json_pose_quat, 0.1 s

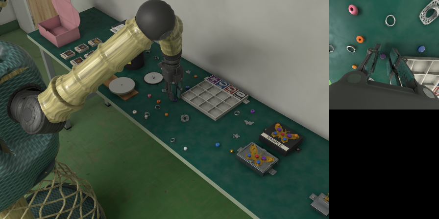R 646 -317 837, -1 -1 -100, 93 -38 -1, 26. Camera -355 -1189 1923, 55 51 -66, 65 -76 -5
{"arm": {"position": [0.646, -0.317, 0.837], "rotation": [0.002, 0.830, 0.557, -0.008], "gripper": 0.026}}

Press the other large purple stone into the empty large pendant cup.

{"arm": {"rotation": [0.001, 0.831, 0.557, -0.008]}}
